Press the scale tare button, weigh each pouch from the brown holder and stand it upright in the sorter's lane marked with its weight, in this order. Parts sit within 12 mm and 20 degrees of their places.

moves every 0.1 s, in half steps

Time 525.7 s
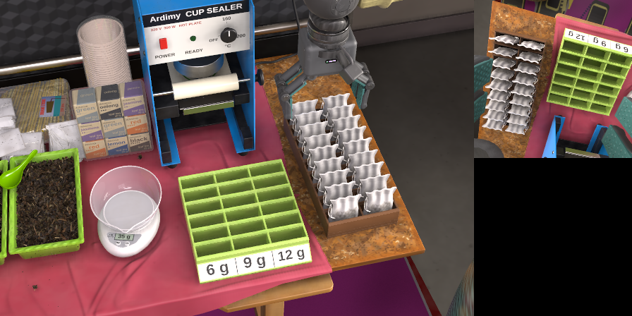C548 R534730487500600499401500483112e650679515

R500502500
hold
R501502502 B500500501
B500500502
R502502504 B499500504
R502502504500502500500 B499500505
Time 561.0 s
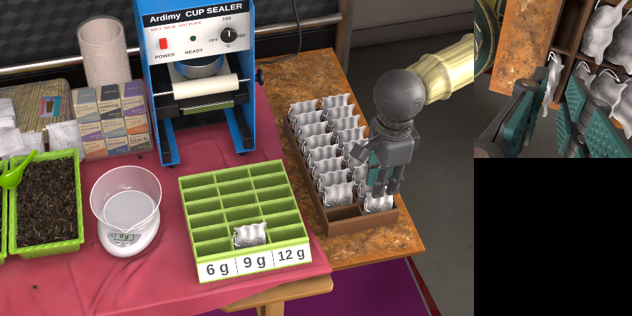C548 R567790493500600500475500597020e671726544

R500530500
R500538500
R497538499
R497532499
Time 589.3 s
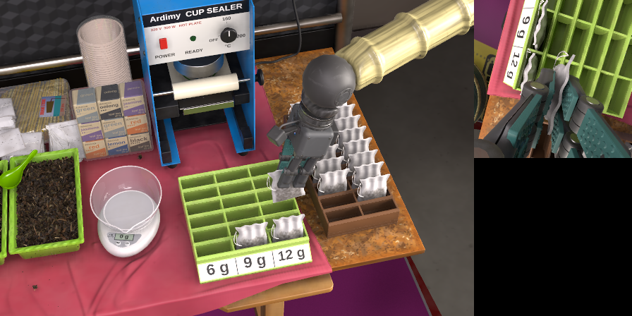C548 R523776486473596494478500598009e639707542

R505496502492500529500
R504498500494500523500
R502500499497500517500
R500502500499500512500
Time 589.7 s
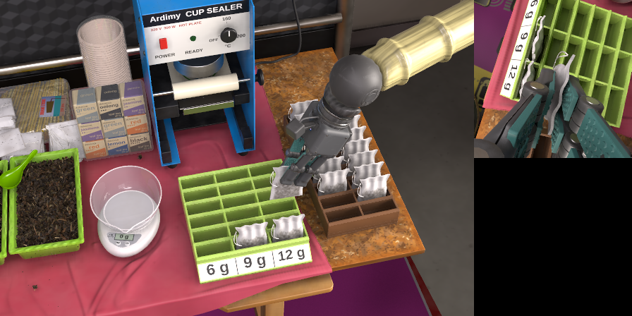C548 R524774486459591491478500598009e650714544

R498504501498500505500
R498504501
hold
hold
hold
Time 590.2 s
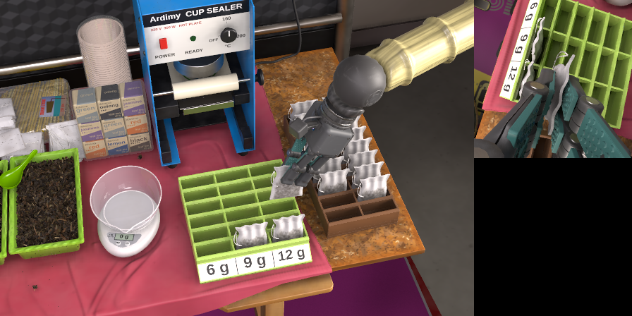C548 R524775487457590490478500598009e653716545

hold
R495502498
hold
hold
R497504499
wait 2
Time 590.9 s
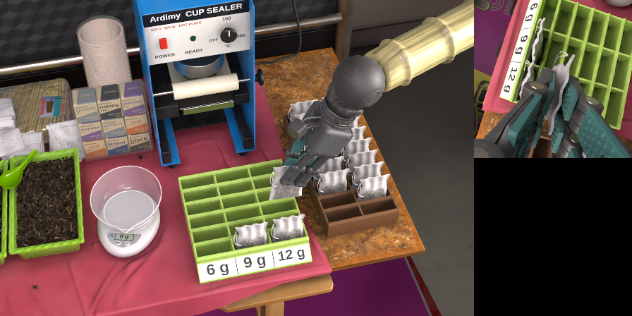C548 R524775486457590490478500598009e652715545

R492524497504496494500e513514503
R487546496508494489500e493512504
R485558497506496490500
R492558497504498496500
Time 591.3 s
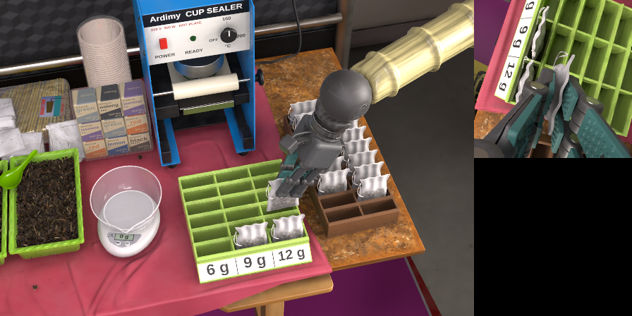C548 R522783486463593493475498597009e646715545

R498550501502500499500
R498538501
R497520499
hold
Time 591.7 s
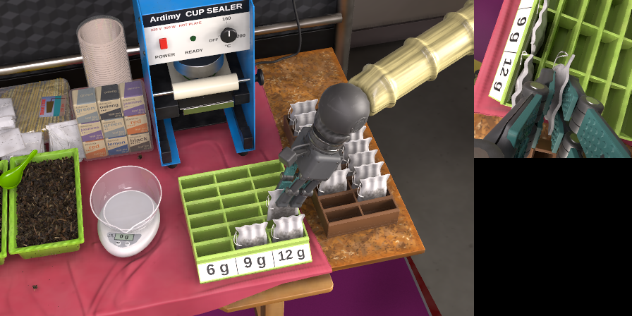C548 R522790486463593493475498597009e644717545

hold
hold
R497512499
R497522499
R498528501
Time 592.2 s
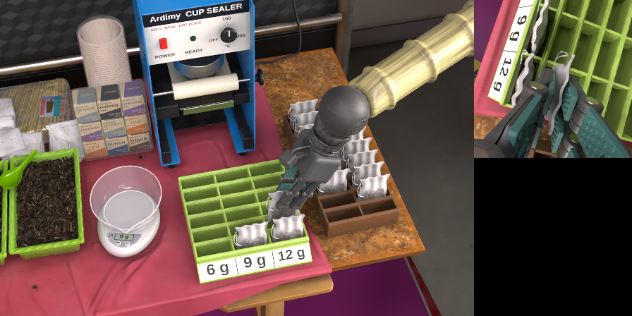C548 R522792486463593493475497597009e644718545

R498528501
R497532499
R497534499
R497532499
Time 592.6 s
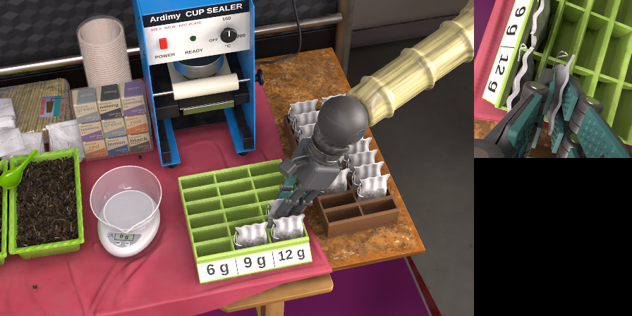C548 R522798486463593493475498597009e643720546

R497526499
hold
R497506499
hold
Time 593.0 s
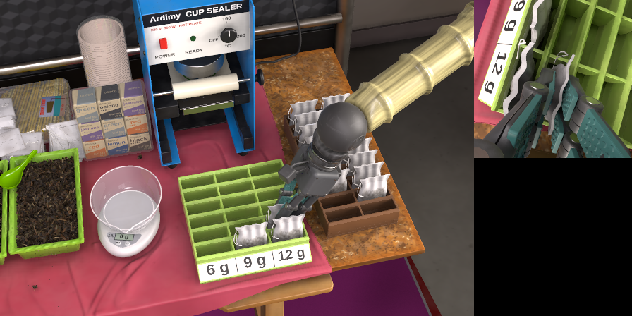C548 R522801486463592493475498597009e642721546

hold
R498504501500500500510
R497502499500500500507
R497502499
hold
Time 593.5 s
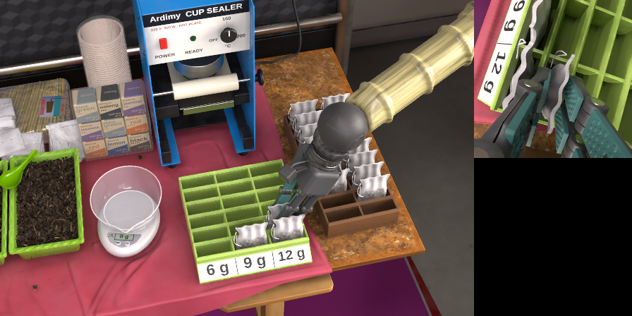C548 R522801486463592493475498597016e642721546

R497494499
R497474499
R497456499
R500444500
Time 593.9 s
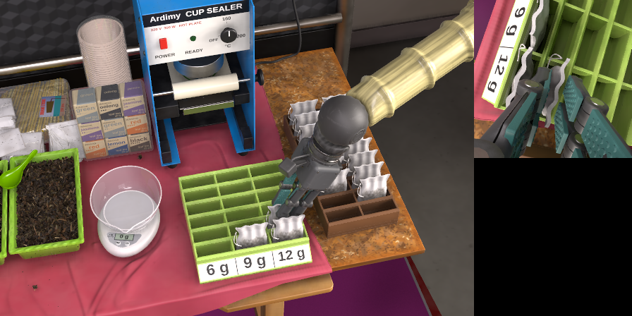C548 R522795486462592493475497597016e643719546

R508446503500500496500e548496498
R522458509503500492500e556506501
R545476518503500487504
R570490527503500480500
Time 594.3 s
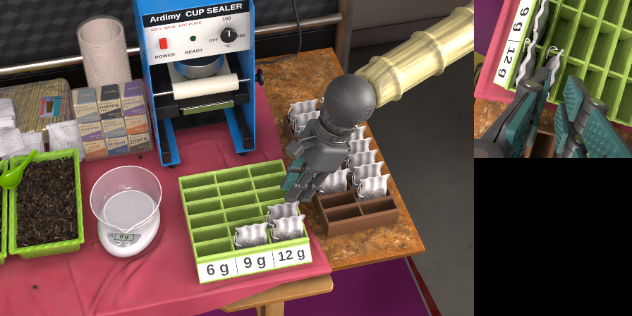C548 R528786488467594494475498597019e649717545

R586500533503500476500
R593504533504500473500
R596508534504502473500
R594508535504502473500
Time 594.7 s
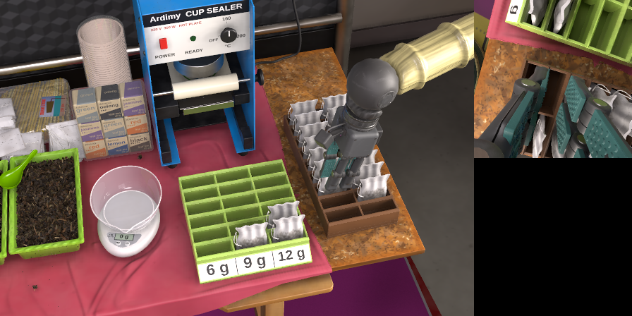C548 R547785495484599497475499597020e663721545

R586510533505500475500
R572514526504500478500
R549518518503500483500
R528522511502500490500
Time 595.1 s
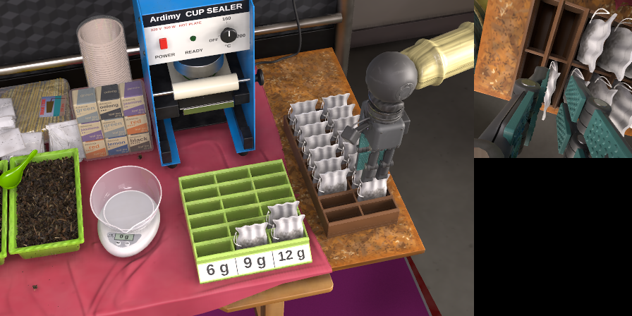C548 R563787501498600499475501597020e673726544

R512520505502500495500
R501512502
hold
hold
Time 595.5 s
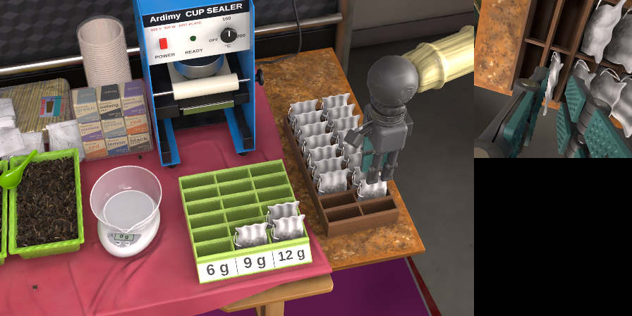C548 R565790502500600499475500597020e674727544

R497502499
R497510499
R496524497
R497536499
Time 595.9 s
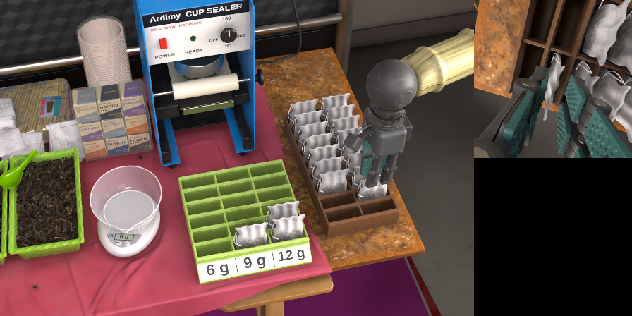C548 R565793501500600500475500597020e673728544

R497542499
R497538499
R497528499
R497518499
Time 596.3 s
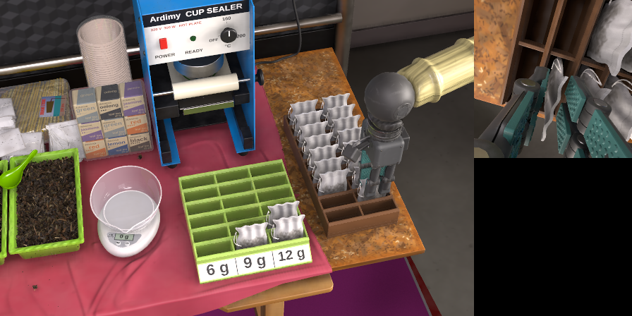C548 R565799501500600499475501597020e673729544

R498510501
hold
hold
R497502499502500499486
